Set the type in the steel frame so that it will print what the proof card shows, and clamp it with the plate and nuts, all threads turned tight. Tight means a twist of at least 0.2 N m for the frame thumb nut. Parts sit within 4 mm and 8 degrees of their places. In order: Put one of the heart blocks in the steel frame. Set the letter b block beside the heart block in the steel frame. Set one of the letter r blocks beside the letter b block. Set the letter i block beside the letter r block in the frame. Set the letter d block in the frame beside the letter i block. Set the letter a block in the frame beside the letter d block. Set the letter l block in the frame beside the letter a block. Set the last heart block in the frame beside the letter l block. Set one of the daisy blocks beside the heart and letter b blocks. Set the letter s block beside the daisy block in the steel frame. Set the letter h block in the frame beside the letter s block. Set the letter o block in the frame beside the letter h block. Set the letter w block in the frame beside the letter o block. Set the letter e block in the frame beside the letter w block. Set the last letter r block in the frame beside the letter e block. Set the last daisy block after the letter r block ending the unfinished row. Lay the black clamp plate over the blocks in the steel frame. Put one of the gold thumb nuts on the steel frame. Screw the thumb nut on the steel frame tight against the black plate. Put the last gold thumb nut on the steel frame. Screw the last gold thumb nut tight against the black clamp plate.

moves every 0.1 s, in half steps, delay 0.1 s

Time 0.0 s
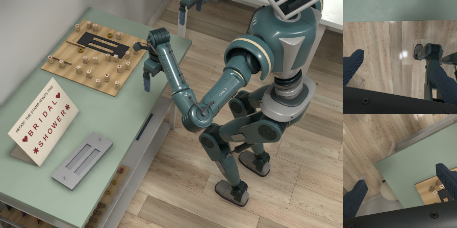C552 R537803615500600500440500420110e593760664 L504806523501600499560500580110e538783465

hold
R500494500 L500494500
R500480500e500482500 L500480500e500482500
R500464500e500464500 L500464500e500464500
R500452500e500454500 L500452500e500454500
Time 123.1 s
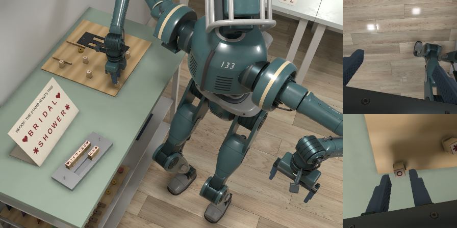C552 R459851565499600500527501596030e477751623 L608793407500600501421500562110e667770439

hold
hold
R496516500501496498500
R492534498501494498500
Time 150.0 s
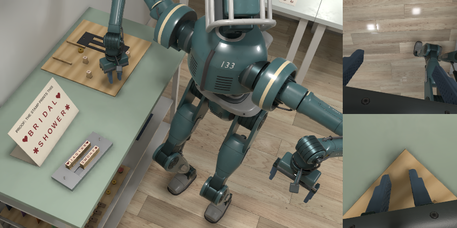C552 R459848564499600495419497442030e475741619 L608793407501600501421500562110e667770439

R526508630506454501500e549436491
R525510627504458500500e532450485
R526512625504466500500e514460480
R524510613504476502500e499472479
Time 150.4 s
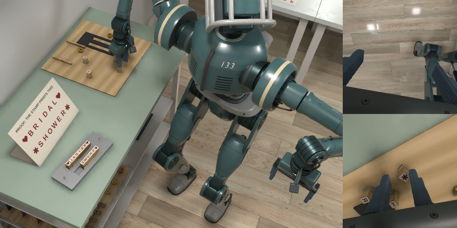C552 R465850591500600498442499419030e486726617 L608793407500600501421500562110e667770439

R518508585502486501500e496486489
R511504555e503498499
R504502527e504500502
Re502500501
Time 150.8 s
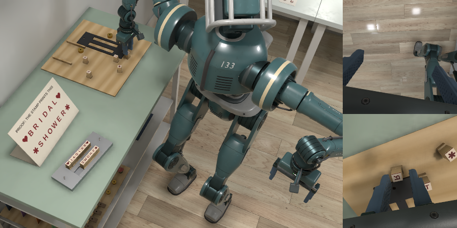C552 R469851610500600499451499413030e486723615 L608793407500600501421500562110e667770439

Re498500499
Re498500499
Re498500499
Re500500500
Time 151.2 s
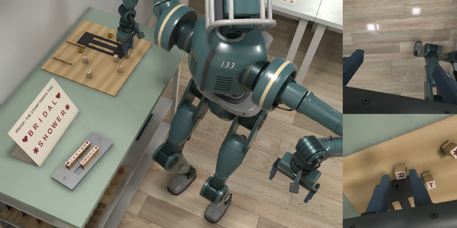C552 R469851611500600500451500413030e486723615 L608793407501600501421500562110e667770439

R500506500
R497522501
R498536499
R499536497
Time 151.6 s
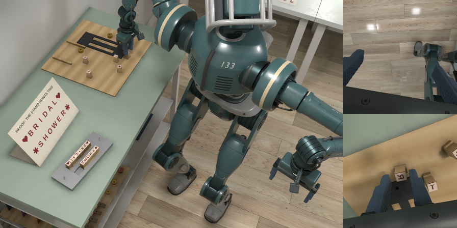C552 R469855611500600500452500413030e483724614 L608793407500600501421500562110e667770439

R501526498500500500470
hold
R500504500
hold
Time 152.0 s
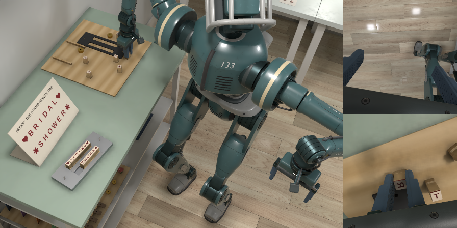C552 R469859611500600500452500412018e481729616 L608793407500600501421500562110e667770439

hold
hold
R500492500
R500470500
R499448493502502501500
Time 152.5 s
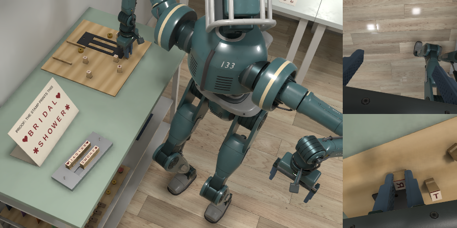C552 R469859611500600500451500413017e480729616 L608793407501600501421500562110e667770439

R493434474
R488438449500506500500e547452488
R485462423498512499500e508472479
R480486407500518500500e491502495
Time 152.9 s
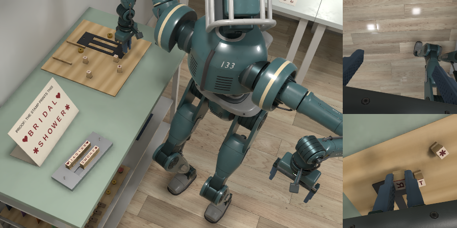C552 R468846605500600500449500414017e485717610 L608793407500600501421500562110e667770439

R478498393500528500500e490530520
R474500382500538504500e479552532
R471500376500542504500e459570528
R467500374500544504500
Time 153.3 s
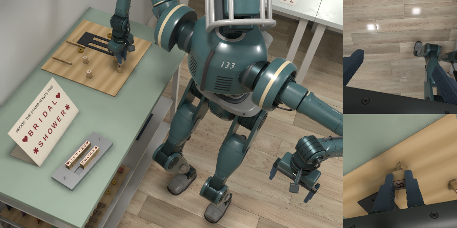C552 R463844583499600501433500425017e482722612 L608793407500600501421500562110e667770439

R469502375501544503500
R469502375502544505500
R470500377500544504500
R471500376500544504500
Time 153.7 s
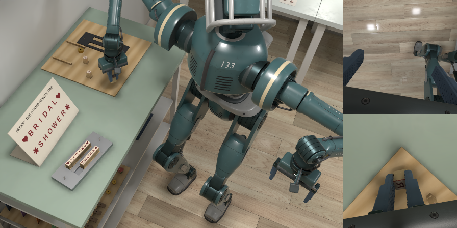C552 R456844555496600503413498450017e466743613 L608793407500600501421500562110e667770439

R470500373499544506500
R468502372499542506500
R468502372499542506500
R470500373499542506500e461612386
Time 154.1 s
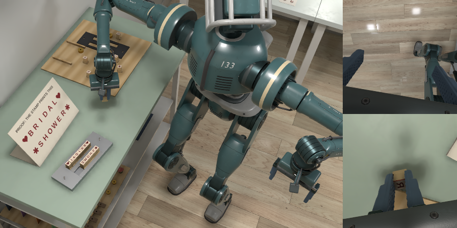C552 R450844528494600503402495481017e451772600 L608793407501600501421500562110e667770439

R470500373499544506500
R470500373497542505500
R472502374496542507500
R470502373496542507500
